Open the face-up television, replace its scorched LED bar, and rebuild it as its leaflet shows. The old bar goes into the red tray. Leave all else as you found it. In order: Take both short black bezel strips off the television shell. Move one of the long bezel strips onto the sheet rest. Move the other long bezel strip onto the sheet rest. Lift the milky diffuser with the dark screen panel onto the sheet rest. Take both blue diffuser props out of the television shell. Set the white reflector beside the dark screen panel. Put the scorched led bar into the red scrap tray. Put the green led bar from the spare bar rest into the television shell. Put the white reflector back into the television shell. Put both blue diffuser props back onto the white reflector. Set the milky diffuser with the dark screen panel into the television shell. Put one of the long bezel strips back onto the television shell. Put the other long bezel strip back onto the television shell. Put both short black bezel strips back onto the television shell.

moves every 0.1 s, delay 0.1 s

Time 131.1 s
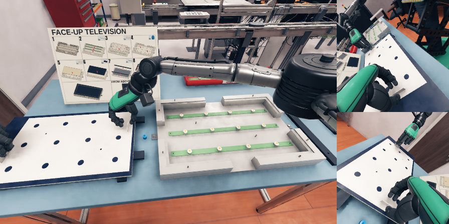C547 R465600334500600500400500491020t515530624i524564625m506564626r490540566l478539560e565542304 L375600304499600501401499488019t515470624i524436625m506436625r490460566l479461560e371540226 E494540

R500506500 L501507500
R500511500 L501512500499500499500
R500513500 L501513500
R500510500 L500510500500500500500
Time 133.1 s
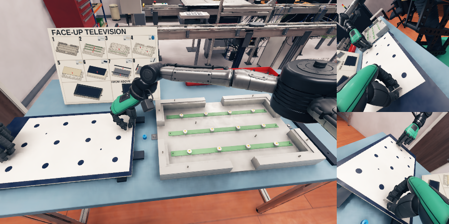C547 R465604334500600501400500491000t515540624i524553625m506552625r490540564l479539558e564544304 L376605304499600500401499488000t515461625i524446626m507445626r490460566l479461560e371542227 E494540

Ri498492497m499491496r500500497l501500497 Lt501493496i499508497m499507497r500500498l500500498
Lt502488494i498512496m499510495r500500497l501500497
Rr500500497 Lt502486495i497510496m499509496
Rt501514495r500500497l500500498 Lt502486495m499507497r500500497l501499497
Lr500500497
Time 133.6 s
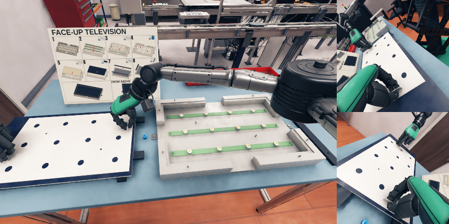C547 R465604334500600501400500491000t515540624i523553625m506552626r490540561l479539555e564544304 L376605304499600500401499488000t515461624i524448626m506448625r490460564l479461557e372542227 E494540

Li498508497l500500498
Rr500501498l500501498 Lr500500497l500500498
hold
R500500500 L499500500r500500497l500499498
R500494500r500501499l500501499 L500494500
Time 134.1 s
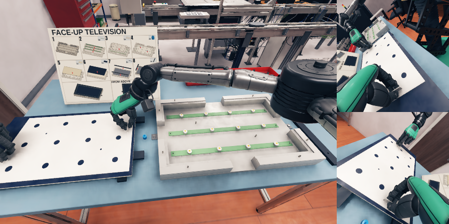C547 R465604334500600501400500491000t515540624i523553625m506552626r490540558l479540552e564544304 L376605304499600500401499488000t514460624i523448626m505448625r491460559l479460554e372542227 E494540

R501485500 L502485500
R505474500 L506475500r499499498l500499498
R513470501r499501499l500501499e513482499 L513471501
R530479503e528486495 L530479503
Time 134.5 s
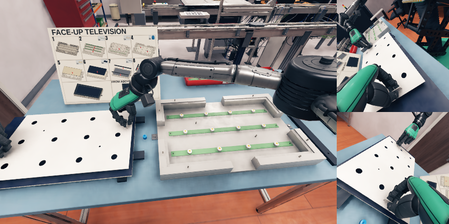C547 R466599333500600501400500491000t515540624i523552625m506552626r490541557l478541551e566542304 L377599304499600500401499488000t514460624i523448626m505448625r490460558l479460552e372540226 E494540

R547492505e539495491 L547492505r500498499l500499499
R556501507e544501487 L556500506
R557501507e543501484 L557500507
R557501507e540500482 L557501506
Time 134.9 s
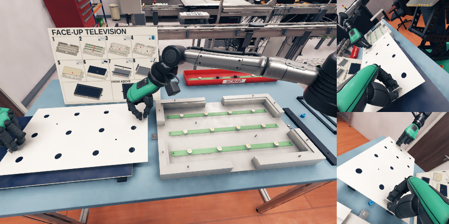C547 R485593336500600501400500491000t515540624i523552625m506552626r490542556l478542551e584539299 L396594306499600500401499488000t514460624i523448626m505448625r490458556l478458551e371540226 E494540

R556501506e538500480 L556501506
R556501507e536500478 L556501506
R557502507e532501478 L557501507e503507520
R557501507e529500477 L557501507
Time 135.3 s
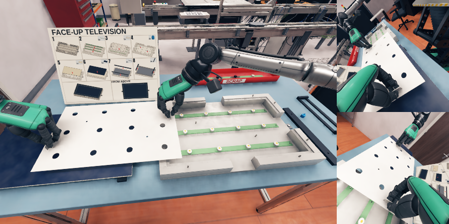C547 R509593338500600501400500491000t515540624i523552625m506552626r490542556l478542551e599540290 L420593309500600500401500488000t514460624i523448626m505448625r490457556l478458551e372543232 E494540

R557501507e526500477 L556501507
R556501507e523498478 L556501506
R556501507e520498480 L556501507
R556501507e518498480 L557501507
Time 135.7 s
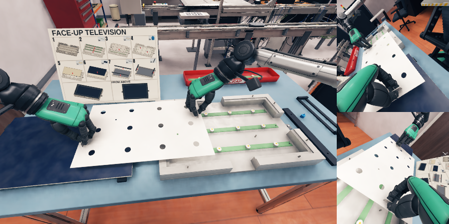C547 R529593340500600501400500491000t515540624i523552625m506552626r490542556l478542551e607540283 L440594312500600500401500488000t514460624i523448626m505448625r490457556l478458551e374546241 E494540

R556501507e515499482 L557501507
R557501507e513498483 L557500507
R557502507e510498486 L557501506
R556501507 L557501506
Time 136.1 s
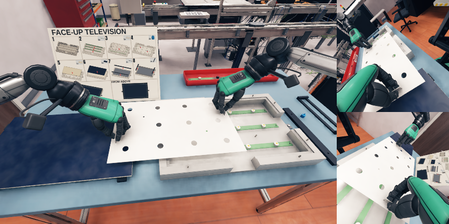C547 R556593343500600501400500491000t515540624i523552625m506552626r490542556l478542551e615539273 L467593315500600499401500488000t514460624i523448626m505448625r490457556l478458551e384551260 E494540

R556501507 L556501507
R556501507 L556502507
R556501507 L557501507
R557501507 L557501506
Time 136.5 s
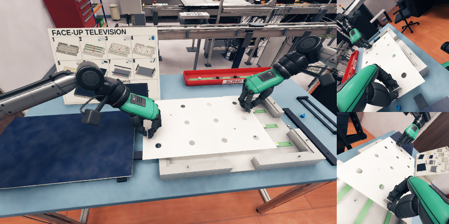C547 R576593346500600500400500491000t515540624i523552625m506552626r490542556l478542551e617540271 L487594318501600499401500489000t514460624i523448626m505448625r490457556l478458551e395554271 E494540

R553504506 L554504506
R536516504e496501506 L536516504e527504517
R516528502e496503506 L517529502
R503528501 L504530501t501486495
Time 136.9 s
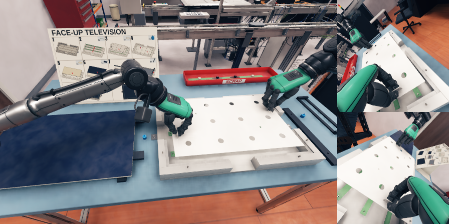C547 R597596348499600500400499491000t515540624i523552625m506552626r490542556l478542551e615541272 L508596320500600499401500489000t514460624i523448626m505448625r490457556l478458551e409556282 E494540

R500520500 L500521500
R499511500 L500512499
hold
hold
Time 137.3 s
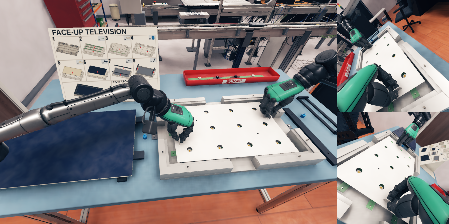C547 R598604348500600500400500491000t515540624i523552625m506552626r490542556l478542551e615543273 L509605320501600500401501489000t514460624i523448626m505448625r490457556l478458551e411560282 E494540

hold
hold
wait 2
R499500499
hold
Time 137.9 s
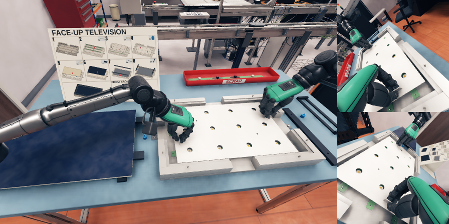C547 R598604348500600500400500491000t515540624i523552625m506552626r490542556l478542551e615543273 L509605320501600500401501489000t514461624i523449626m505448625r490457556l478458551e411560282 E494540

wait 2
R499502500 L500502500
R499503500501500500500
R499503500 L501503500501499500500
R500503500 L501503499
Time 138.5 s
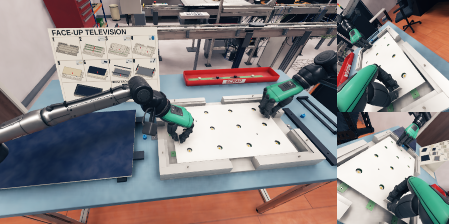C547 R597604348500600501400500491000t515539624i523552625m506551626r490542556l478542551e615543273 L509605320501600500401501489000t514461624i523449626m505448625r490457556l478458551e411560281 E494540

R499503500 L501504499
R499504500 L500504500
R499504500 L500503500
R500503500 L500503500i499506497m500505497
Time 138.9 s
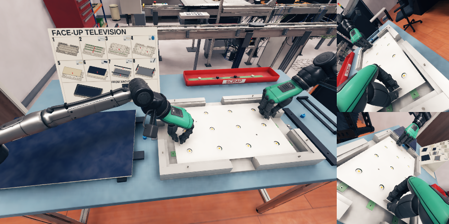C547 R597606348500600501400500491000t515539624i523551625m506551626r490542556l478542551e615543273 L509607320500600501401501488000t514461624i523449626m505449625r490457556l478458551e411560281 E494540

R500502500
hold
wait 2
R499502500t501516494i499494498r500501500 L501502500
R499503500 L501504500
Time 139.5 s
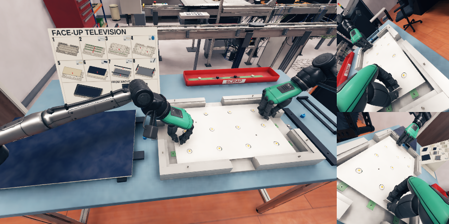C547 R598606348500600501400500491000t515539624i523551625m506551626r490542556l478542551e615543273 L509607320501600501401501488000t514461624i524449625m506448625r490457556l478458551e411561281 E494540

R500504499 L500505500
R500504499 L500504500
hold
R499501500
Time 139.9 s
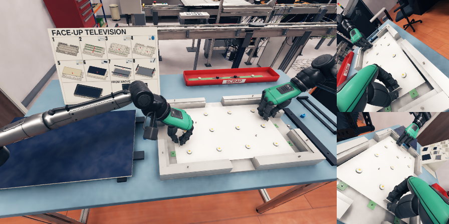C547 R598608348500600501400500491000t514539624i524552625m506551626r490543556l478542550e614544273 L509609320501600501401501488000t514461624i524449625m506448625r490457556l478458551e411561281 E494540

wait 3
Rt500508497i499497499m500496498 Lt501492497i499503499m500503498
Rt500499500i500499500m500499500 Lt500501500i500501500m500501500
Ri500501500m500501500 Li500499500m500499500
Rt500499500i500502500m500502500 Lt500501500i500498500m500498500
Rt500499500i500503500m500503500 L500500500t500501500i500497500m500497500
R500500500t500498500i500504500m500503500 Lt500502500i500497500m500497500
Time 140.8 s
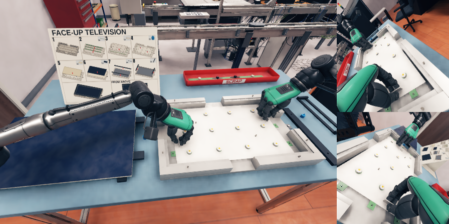C547 R597607348500600501400500491002t514536625i523553626m506553626r490543556l478542550e614544273 L509608320501600501401501488002t514463624i524447625m506446625r490457556l478458551e411561281 E494540

Rt500492500i500510500m500510500r500499502l500499503 Lt500509500i500490500m500490500r500500503l500501503
R500500500t501491500i500510500m500510500r500498506 L500500500i500490500r500501503
Rt501494500l501498506 Lt501505500r500502507l501502506
R501500499t501499500r500499503l501499503 Lr500501504l500501503
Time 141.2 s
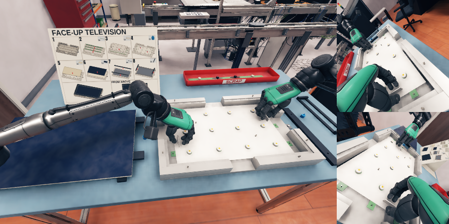C547 R597607348500600501400500491018t515529625i523562625m506562626r490541560l478541553e614544273 L509608321501600501401501488018t514471624i524438625m506438625r490458558l478459553e411561281 E494540

Rr500500502 Lr500501503
R500500500r500500502l500500502 Lr500500502l500500502
Li499500500
Rr500500502 Lr500500502
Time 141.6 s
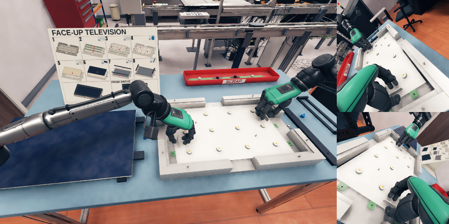C547 R597607348500600501400500491020t515529625i524564626m506564626r490541563l478540557e615544273 L509608321501600501401501488020t515471624i524436625m506436625r490459563l478460557e411561281 E494540

R500499500r500500502l500500502 L500498499r500500502l500500502
R500487500r500500502 L500487499r500500502
R501474500500501500500t500498500i500502500m501502500 L499474500500499500500t500503500i500497500m500497500
R505467500500505500500t500496500i500504500m501504500 L497467501500495500500m500496500l501501501
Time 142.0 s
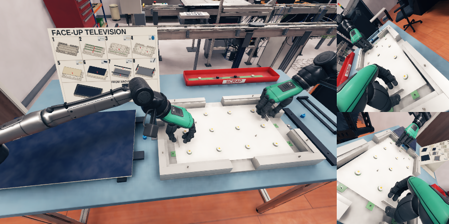C547 R597603348500600501400500491020t515529625i524564626m506564626r490541565l478540559e615543273 L509604320501600501401501488020t515471624i523436625m506436625r490459565l478460559e411560281 E494540

R510469500500510500500i500503500 L493468501500490500500t500503500i500497500
R515480502500514500500l501499501 L490480502500485500500
R518494502500517500500 L488493503500482500500
R519501503500518500500 L487501503499481500500e487493494
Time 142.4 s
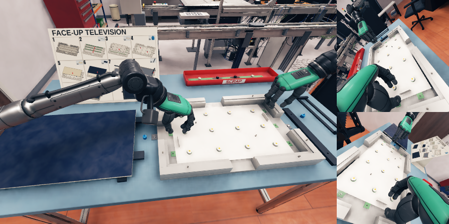C547 R602593349501600501400500506027t515526625i524568626m507568626r490541566l479539559e617540269 L506593321501600501404501472026t515474624i523433625m506432625r490459566l479461560e408555282 E494540

R519501502500518501500 L487502503499481500500
R519501502500518501500 L487501503500481500500
R518501502500518500500 L487501503500481500500
R518501502500518500500 L487501503500481500500
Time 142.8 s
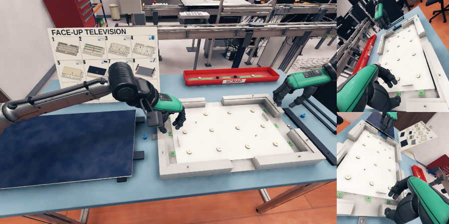C547 R610593349500600501405500532027t515526625i524568626m507568626r490541566l479539560e620540264 L501593322501600500415501447026t515474624i523432625m506432625r490459566l479461560e403553278 E494540

R518501502500518500500 L487501503500481500500
R519501502500518500500 L487501503500481501500
R519501503500518499500 L487501503500481501500
R519501503500518499500 L487501502500481500500
